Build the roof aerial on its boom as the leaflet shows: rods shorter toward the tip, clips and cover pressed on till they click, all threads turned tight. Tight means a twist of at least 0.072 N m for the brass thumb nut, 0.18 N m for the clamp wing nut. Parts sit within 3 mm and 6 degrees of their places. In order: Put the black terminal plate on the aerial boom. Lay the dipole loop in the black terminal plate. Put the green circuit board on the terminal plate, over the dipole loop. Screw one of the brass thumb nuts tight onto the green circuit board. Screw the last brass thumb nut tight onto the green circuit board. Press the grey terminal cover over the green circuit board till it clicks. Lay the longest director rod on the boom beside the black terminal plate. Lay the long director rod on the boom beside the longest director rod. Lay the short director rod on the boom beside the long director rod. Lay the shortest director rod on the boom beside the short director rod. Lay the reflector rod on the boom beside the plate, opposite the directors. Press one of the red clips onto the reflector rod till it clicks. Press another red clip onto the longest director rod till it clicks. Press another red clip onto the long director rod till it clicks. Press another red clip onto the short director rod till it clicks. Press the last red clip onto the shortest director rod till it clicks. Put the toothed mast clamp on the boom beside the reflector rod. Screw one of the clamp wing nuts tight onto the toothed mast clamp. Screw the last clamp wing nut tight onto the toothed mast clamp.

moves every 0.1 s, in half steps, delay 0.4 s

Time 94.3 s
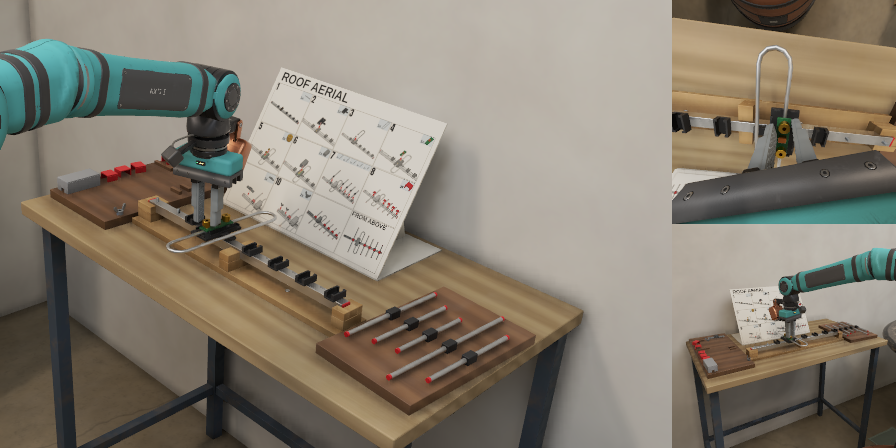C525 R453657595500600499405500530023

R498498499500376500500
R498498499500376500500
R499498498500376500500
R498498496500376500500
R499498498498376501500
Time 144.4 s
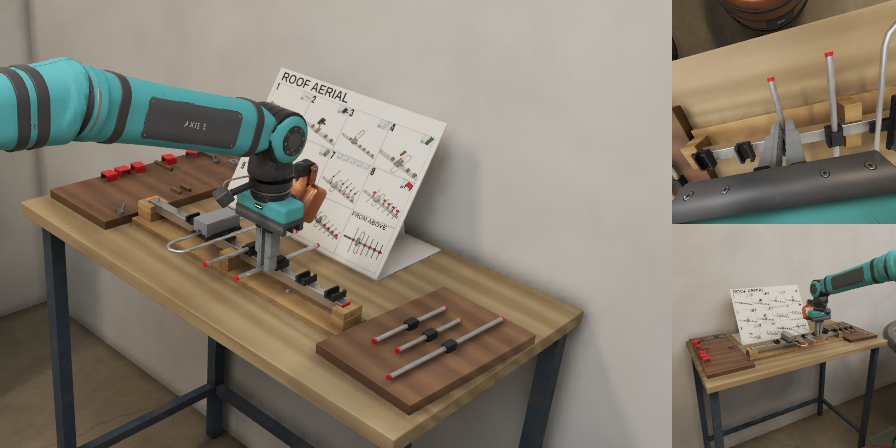C525 R481663567500600500426500568008

hold
R500474497
R507454493
R539456475500502500500
R578476455
R610494439500504500500
R621498433499504499500
R625498429499504499500
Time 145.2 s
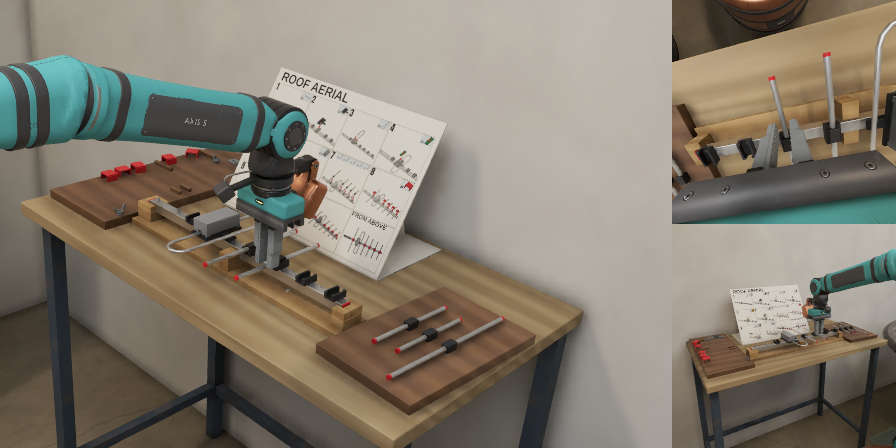C525 R481659567500600500426500568017

R626498429499504499500
R628502428500504497500
R625506430500504497500
R615514437499504499500
R596524446
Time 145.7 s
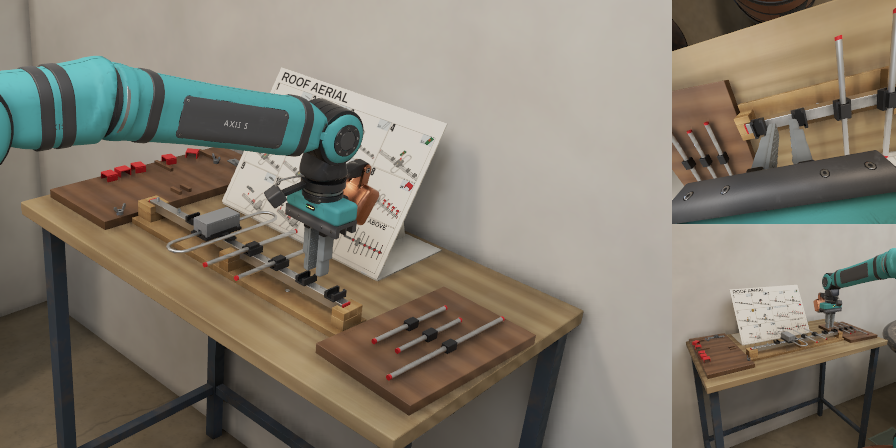C525 R504657555500600500428500570017

R562534465499502499500
R528538483
R506526494
hold
hold
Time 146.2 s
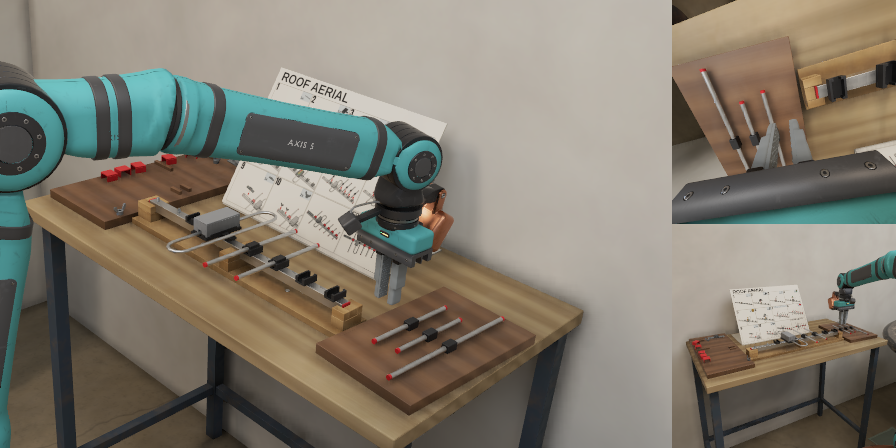C525 R531659540500600500430500572017

hold
R499512499
R499526499
R499532499
R499526499
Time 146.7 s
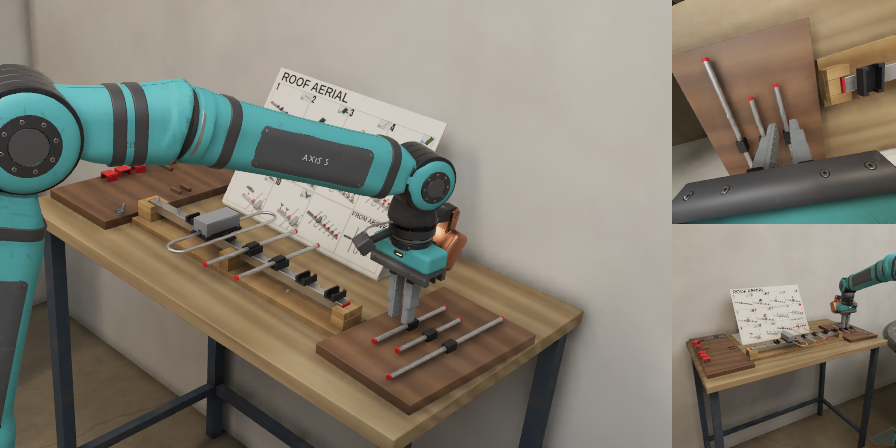C525 R535665538500600500431500572017

R499516499
hold
hold
hold
R499496499501500501484
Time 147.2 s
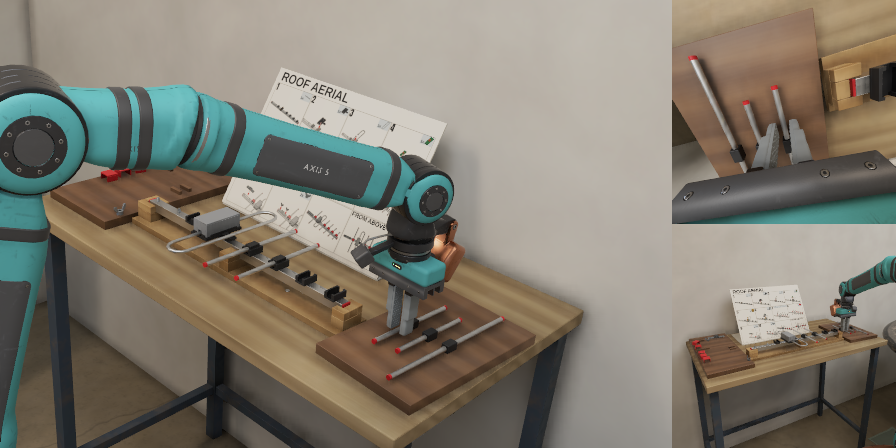C525 R535670538500600500431501572017

hold
R499498499
hold
hold
hold
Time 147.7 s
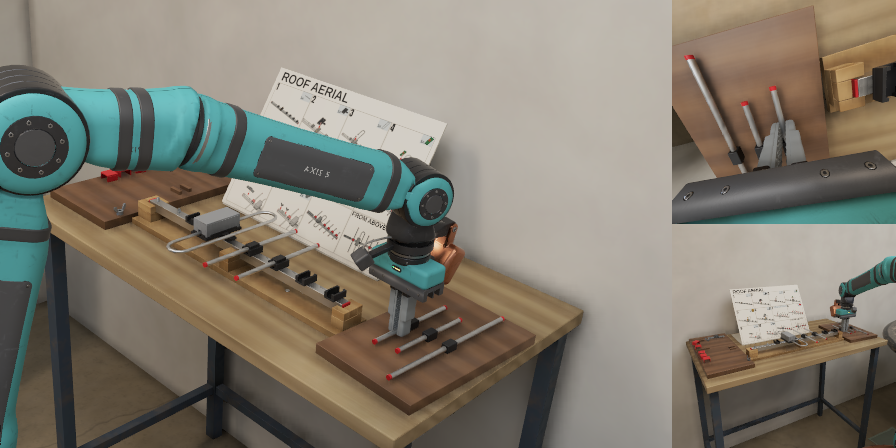C525 R535671538500600500431500572007

R497472500
R492444500
R473410508
R449398518501498499500
R414406534500496497500
R386434545500494500500
R367464555500494500500
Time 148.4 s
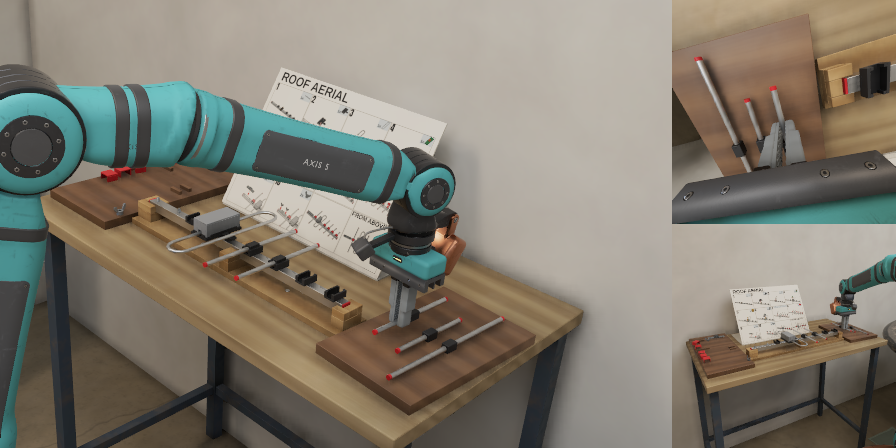C525 R534665538500600500431500572007

R363490555
R371512551501496501500
R386528543501496501500
R423540529
R457542516
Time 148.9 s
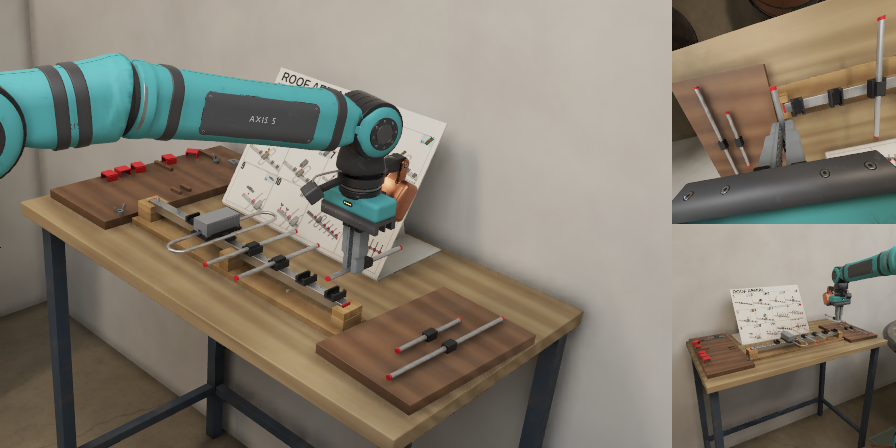C525 R512650548501600500428501570007

R484530504
hold
hold
hold
R499498499
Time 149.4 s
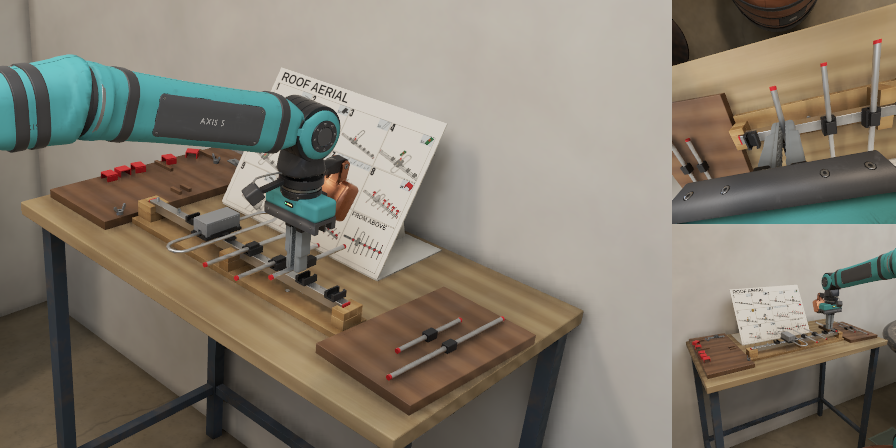C525 R493657556501600500427501568007

R499502499
R499504499
R497506497
R497508497
R499508499
R499508499
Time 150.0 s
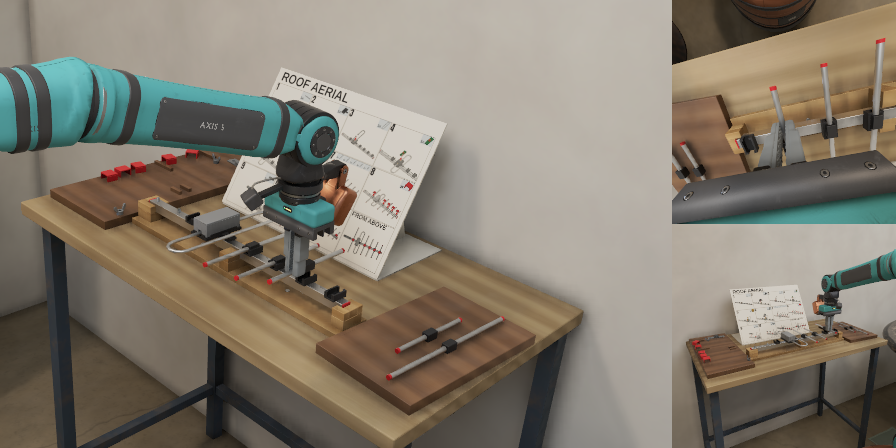C525 R493658556501600500427500568007

R499508499
R499508499
R499508499
R500508497
hold
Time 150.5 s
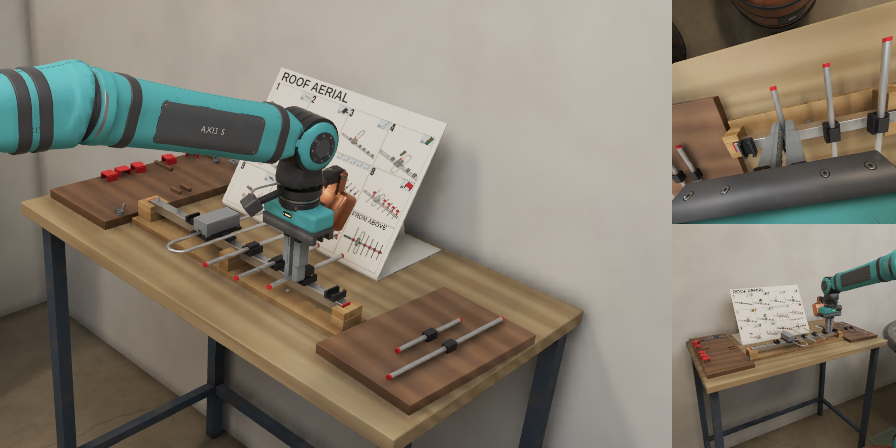C525 R493661556501600500427500568007

hold
hold
R497498497500500500510
hold
hold
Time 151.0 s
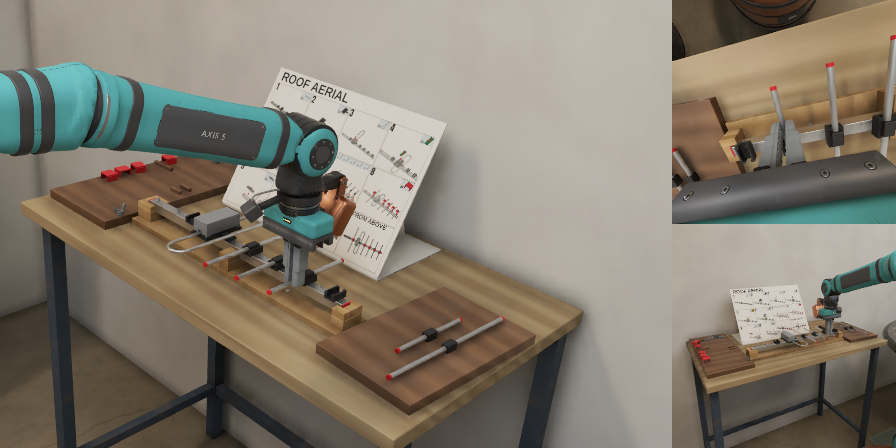C525 R493663556501600500427500568007

R499498499
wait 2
R502476496
R510456493
R538446479
R568456464500502500500
R597470448
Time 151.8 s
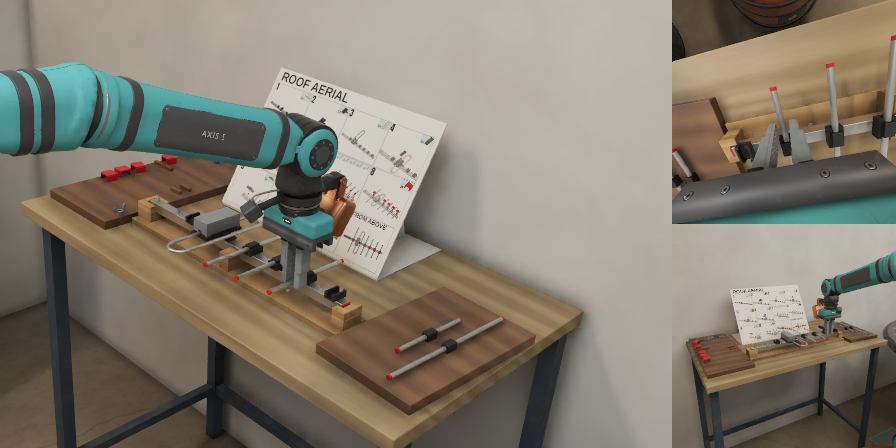C525 R493663556501600500427500568017

R612482442500504500500
R619490437
R622498436499504499500
R620508437497504500500
R615518438497504500500
